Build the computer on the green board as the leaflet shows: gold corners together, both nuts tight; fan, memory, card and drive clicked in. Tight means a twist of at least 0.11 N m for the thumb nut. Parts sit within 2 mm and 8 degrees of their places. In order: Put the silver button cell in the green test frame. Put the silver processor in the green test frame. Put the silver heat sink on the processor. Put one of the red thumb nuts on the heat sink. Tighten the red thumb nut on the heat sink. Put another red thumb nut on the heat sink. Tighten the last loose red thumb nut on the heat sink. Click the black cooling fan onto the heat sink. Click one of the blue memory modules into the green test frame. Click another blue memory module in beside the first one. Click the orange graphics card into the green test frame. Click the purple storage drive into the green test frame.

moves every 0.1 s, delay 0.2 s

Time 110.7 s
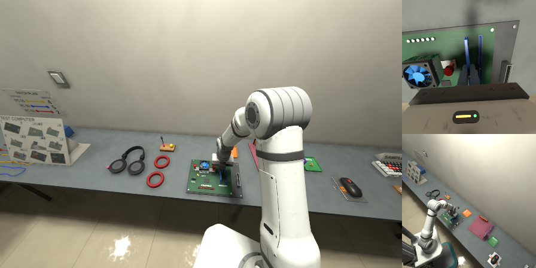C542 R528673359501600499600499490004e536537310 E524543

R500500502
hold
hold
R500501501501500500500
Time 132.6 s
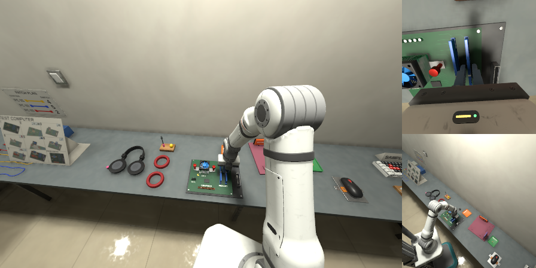C542 R536673357500600500600499491014e540536307 E524543

R507473505500504500500
R515466511500509500500
R529467522500516500500
R542475531500523501509
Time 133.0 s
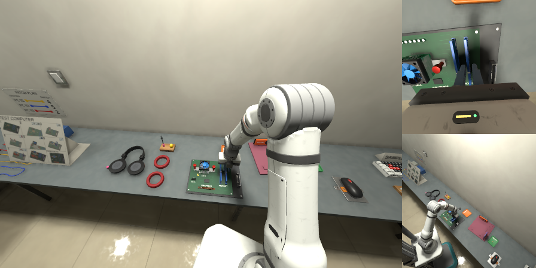C542 R537667358501600500599499489014e541533304 E524543

R550486538500528501500
R553494541500529500500
R554498541500529499500
R554499541500530500500
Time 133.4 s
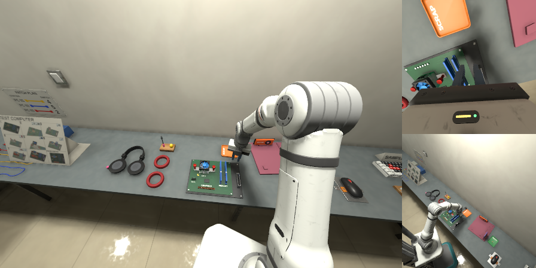C542 R552657369499600500592500460023e549532303 E524543

R554498541500530500500
R553498541501530500500
R553498541501530499500
R553499541501530500500
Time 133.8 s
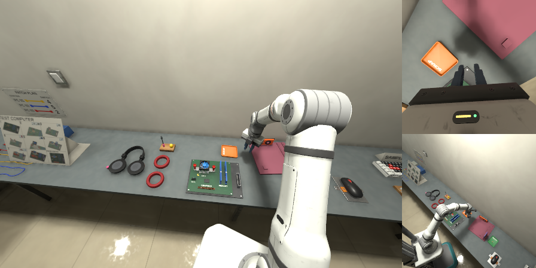C542 R573656386499600499568500426023e560541313 E524543

R552499541500529500500
R550499539500527500500
R543500533500524499500
R535502526501519499500
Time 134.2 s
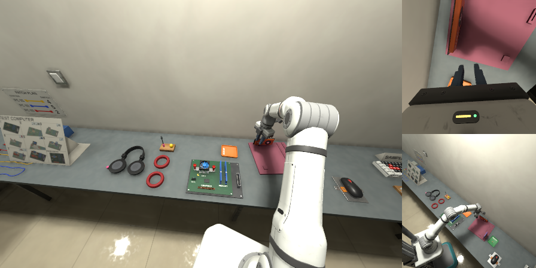C542 R597655404499600499527500404023e573559325 E524543

R522505518501512499500
R513507510501507500500
R505506504
R501502501
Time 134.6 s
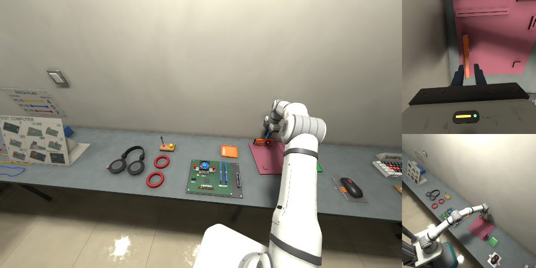C542 R610656413500600500505500400023e578570330 E524543

hold
hold
hold
hold
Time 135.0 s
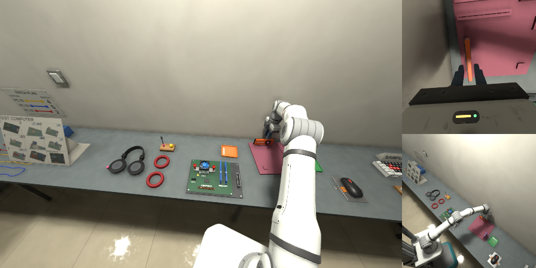C542 R611658414500600500502500400023e579572331 E524543

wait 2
R500505500500501500500
R500512501
R500520501
R500523500
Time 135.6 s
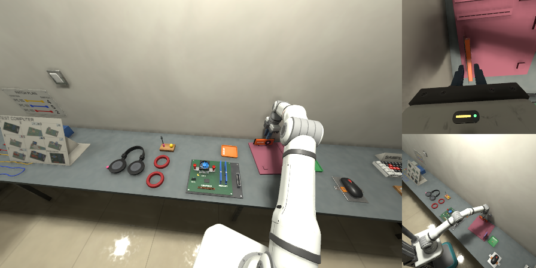C542 R611659414500600500501500400023e579572331 E524543

R500522499
R500516500
R500509500
hold
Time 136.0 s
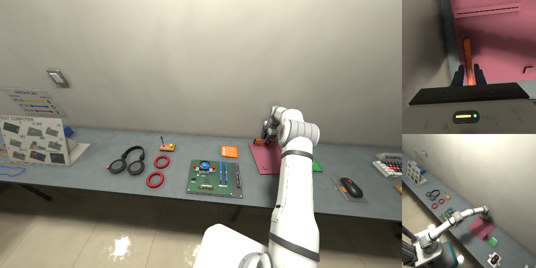C542 R611667414500600500501500400023e580576333 E524543

hold
R500499500500500500476
hold
hold
hold
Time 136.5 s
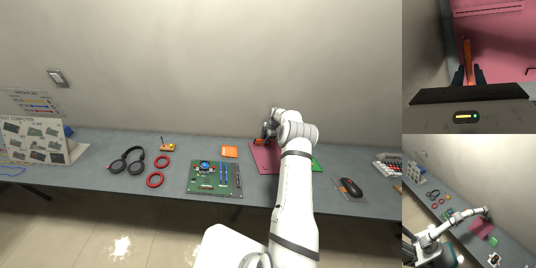C542 R611669414500600500501500400023e580577333 E524543

hold
hold
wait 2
R500493500
R499484498
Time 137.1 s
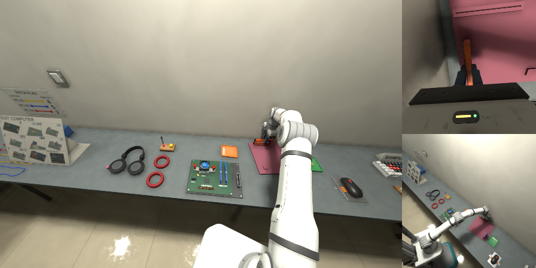C542 R611669414500600500501500400013e580578333 E524543

R491473493500501500500
R481467485
R467468474500501500500
R457476465500501500500
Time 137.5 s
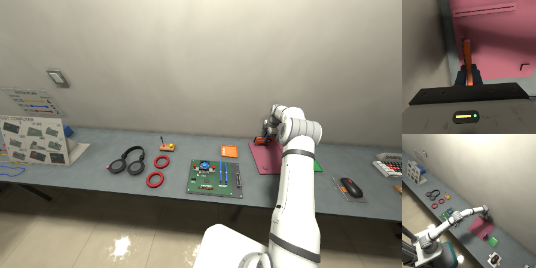C542 R607660412500600500500500400013e577569330 E524543

R449486460500502500500
R447493459
R447497458499502500500
R447498458
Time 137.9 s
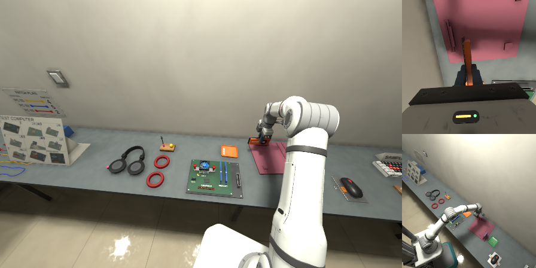C542 R588654397500600501498501400013e567549319 E524543

R447498458
R447498458499501501500
R447498458499502501500
R447498458500502500500
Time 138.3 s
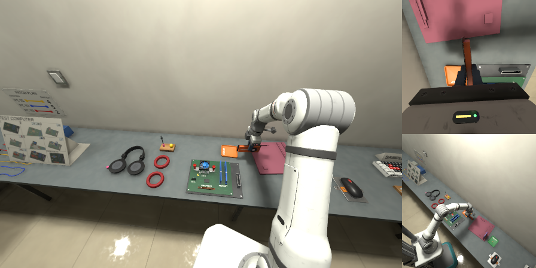C542 R570653382501600500497500400013e558539311 E524543

R447499458500502500500
R447498458
R447498459499502501500
R447498459
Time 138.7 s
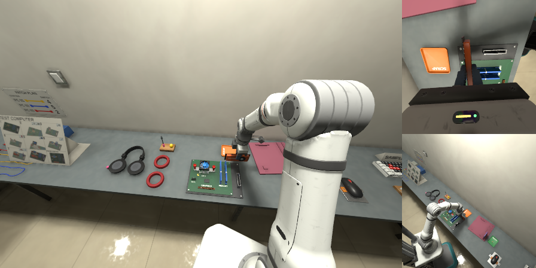C542 R548653365501600500494500400013e548530300 E524543

R447500459499502500500
R447501459
R450505461500501501500
R454509464500501501500
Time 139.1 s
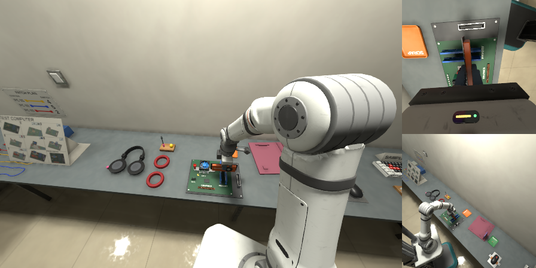C542 R527652349501600500492500400013e539524289 E524543

R462517470
R470523478499501500500
R482523488
R492518495
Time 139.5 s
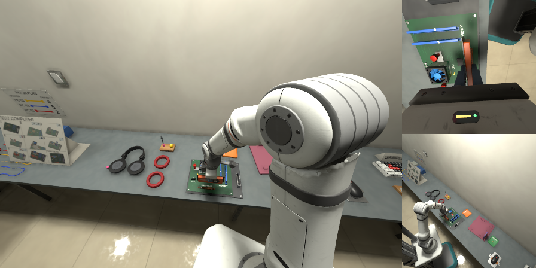C542 R510657335501600500491500400013e532523284 E524543

R498510499
hold
hold
R500499500
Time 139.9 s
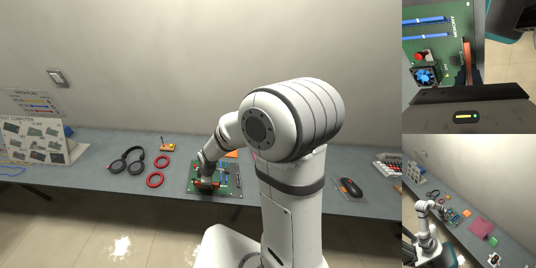C542 R506664333501600499490499400013e527526288 E524543

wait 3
R500502500
R500504500500500501500
R500506500
R501506500
R501506500
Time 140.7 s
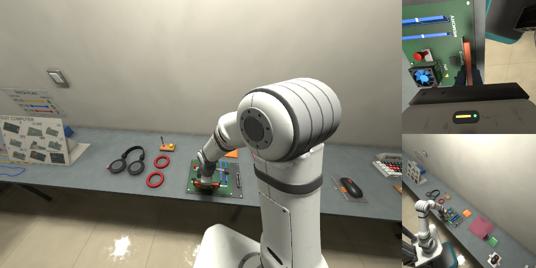C542 R506665333501600499490499400013e527526289 E524543

R500507500
R500510500
R500513500
R500516500
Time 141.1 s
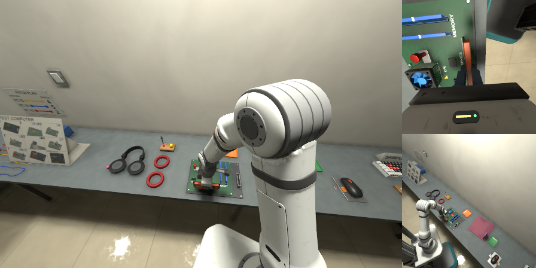C542 R507667333500600499490499400013e526528291 E524543

R500518500
hold
R500500502
hold
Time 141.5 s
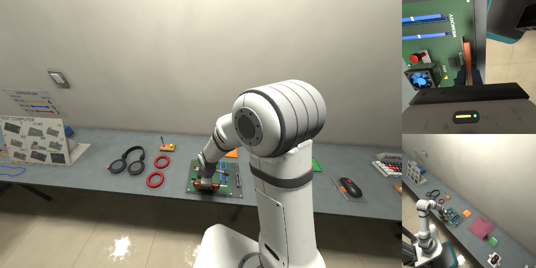C542 R506668334500600500490500400013e525528293 E524543

hold
hold
hold
R500499502
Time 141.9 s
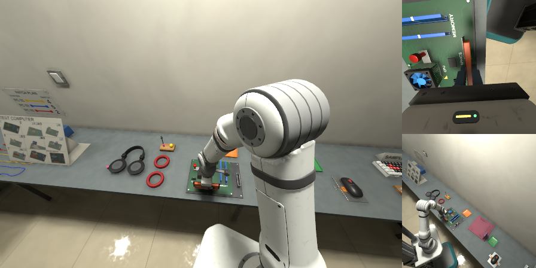C542 R506667333500600499490499400013e526528292 E524543

R500498502
hold
hold
R500498502500499500510
R500498502500499500509
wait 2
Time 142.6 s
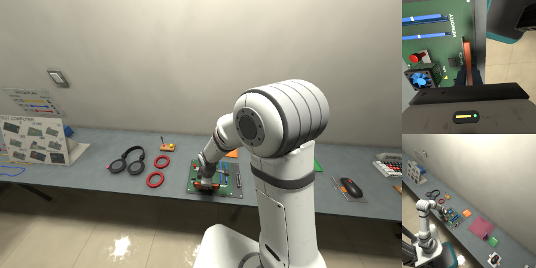C542 R507667333500600499490499400013e526528291 E524543

hold
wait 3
R501493500
R503484501500499500500
R513473503500496500500
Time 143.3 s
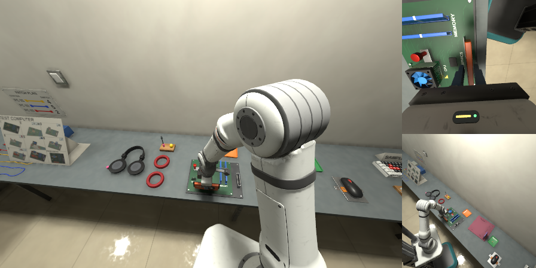C542 R506667333500600499491499400022e526528291 E524543

R526467507500492500495
R544472512500485500500
R558482516501480499500
R567491518501478499500
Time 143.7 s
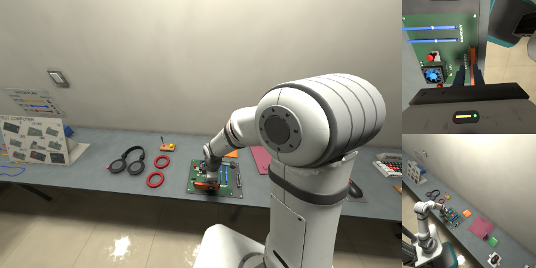C542 R514656335500600499499499400017e532523285 E524543

R569495519500477499500
R569496519500477499500
R569497519500476499500
R569496518501476499500
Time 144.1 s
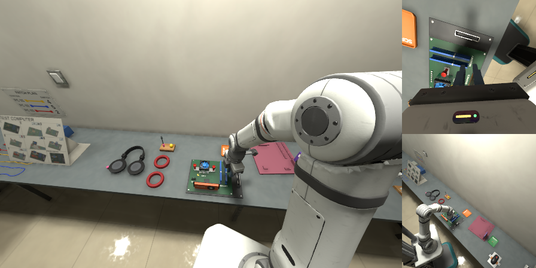C542 R540652342500600500530500404017e543521283 E524543

R569496518501477499500
R569496519501477499500
R569497519500477498500
R569497519500476498500
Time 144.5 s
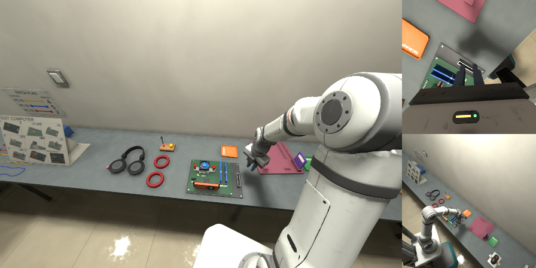C542 R567650349499600501558501419017e553523286 E524543

R569497518500476499500
R569497518500477499500
R569497519500477499500
R569496519500477499500
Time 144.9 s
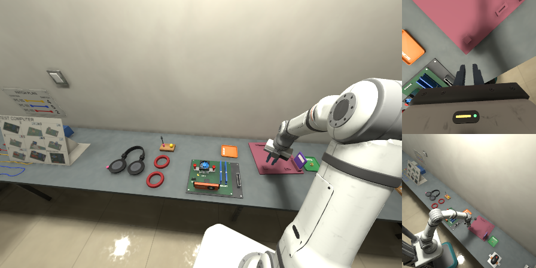C542 R595649357499600501582501442017e565527292 E524543

R569496519501477499500
R568497518501477499500
R566497518500477499500
R559498516500479500500
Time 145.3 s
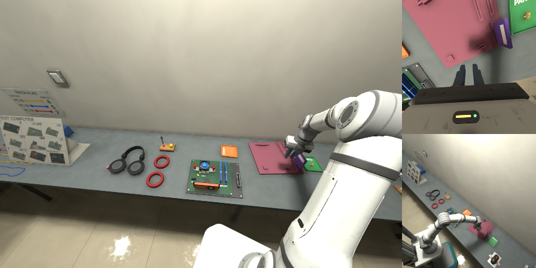C542 R622647364499600501596501471017e579535298 E524543

R549500513500483500500
R533505508500489499500
R518508505500494499500
R507507503
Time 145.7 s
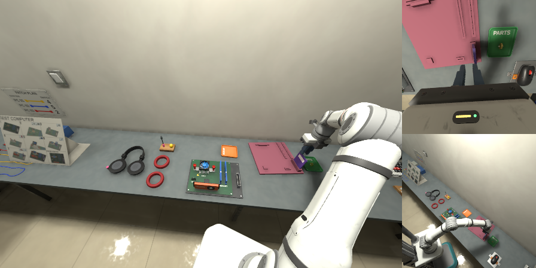C542 R645646370498600500600502497017e592546304 E524543

hold
hold
hold
hold
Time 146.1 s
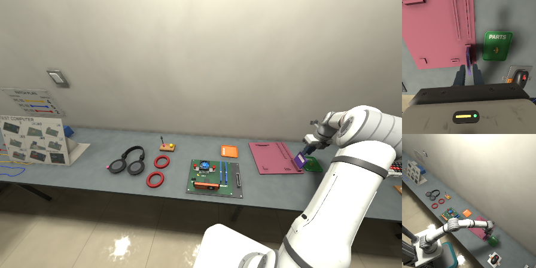C542 R648649371499600500600501501017e595550306 E524543

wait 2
R499503499500499499500
R499507499
R499513499
R499518498499500499500
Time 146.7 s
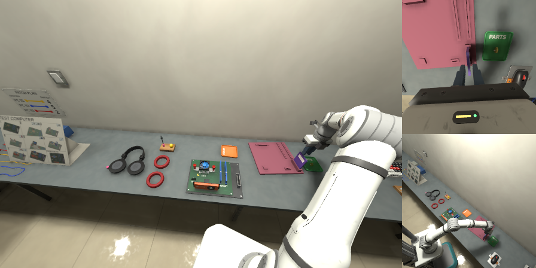C542 R648650371500600501600500501017e595550306 E524543

R499520499
R499519500
R500516500
R500512499
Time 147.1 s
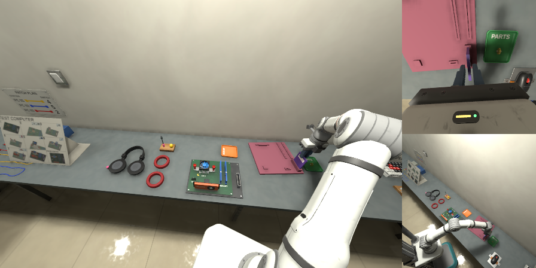C542 R647656370501600500600499501017e596552307 E524543

hold
R500501500
hold
R500500500500500500483
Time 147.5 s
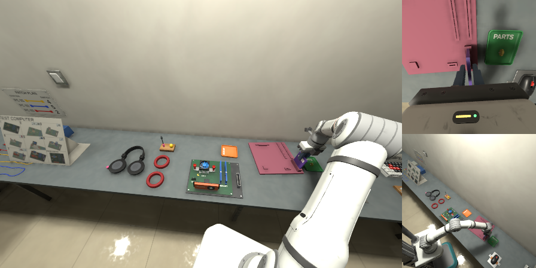C542 R647660370501600500600499502017e597554308 E524543

hold
hold
hold
hold
hold
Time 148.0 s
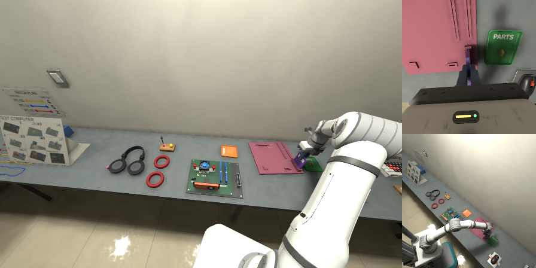C542 R647661370501600500600499502006e597554308 E524543

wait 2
R500493500
R499484500
R498470499
R493460498
R479456494
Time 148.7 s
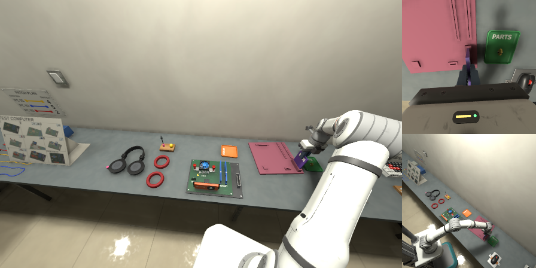C542 R647655370501600500600499501006e595551307 E524543

R463459490500501500500
R447472486500502500500
R438485484500502500500
R433495482500502501500
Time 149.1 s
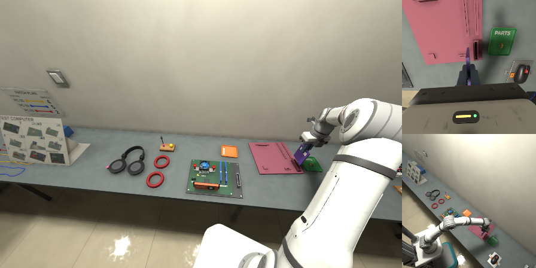C542 R637640368501600500600499501006e588542301 E524543

R432497481499502501500
R432498481499503501500
R432498482
R432498483500502501500
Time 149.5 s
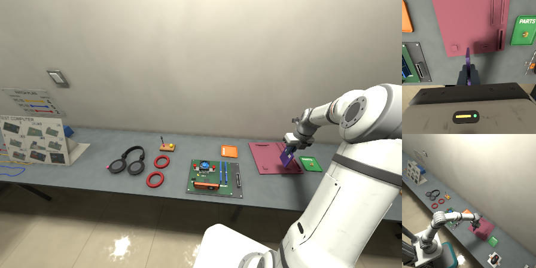C542 R607638360501600500600499497006e570528291 E524543

R432498482500502501500
R432498482500503501500
R433500482
R436505483500502501500
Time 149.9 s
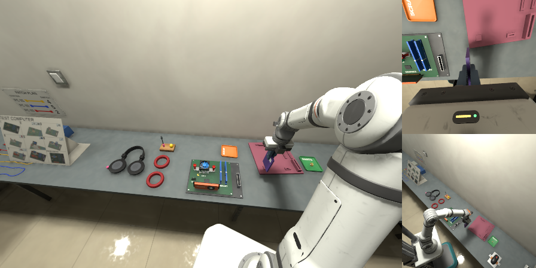C542 R583637353501600500600499494006e560523284 E524543

R442513485500502501500
R455524489
R469532493
R484530497
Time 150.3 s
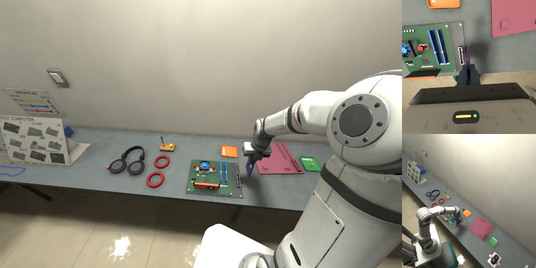C542 R558640347501600500600499491006e551520278 E524543

R494522499500501500500
R499511500
R500504500500500500500
hold
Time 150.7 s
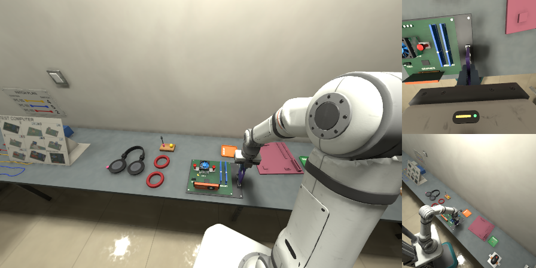C542 R552651345501600500600499491006e549522284 E524543

hold
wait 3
R499502499
R499505499500501500500
R499508499
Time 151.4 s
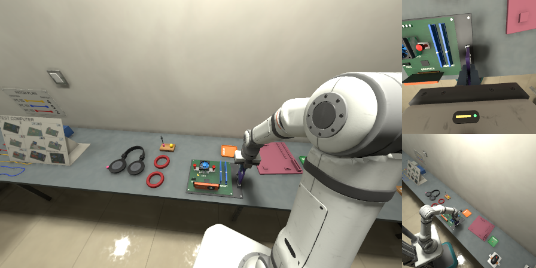C542 R552651345501600500600499491006e549522285 E524543

R499508499
R500508499
R500509500
R500512500
